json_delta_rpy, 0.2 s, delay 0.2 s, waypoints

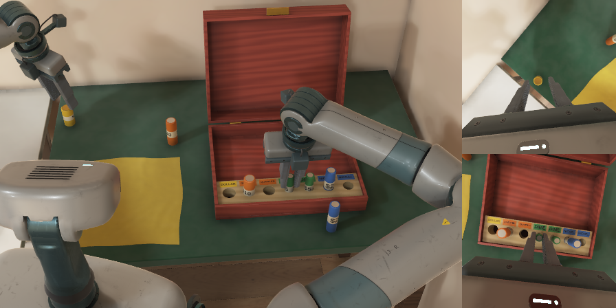R 571 -225 65, 24 8 -97, 33 -94 0, 17. L 689 358 85, 24 -9 -97, -36 -93 0, 51. Base. Camera -362 -330 1044, 70 18 -70, 24 -97 0

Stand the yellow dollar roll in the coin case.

{"right": {"position": {"x": -3.8, "y": -6.4, "z": 33.2}, "rotation": {"roll": 0.0, "pitch": 0.2, "yaw": -0.4}, "grip": 0.23}, "left": {"position": {"x": 3.4, "y": 1.7, "z": -34.9}, "rotation": {"roll": 0.1, "pitch": -0.4, "yaw": 0.5}}, "base": {"forward": 0.6, "left": 0.0, "turn_left": 0.0}}
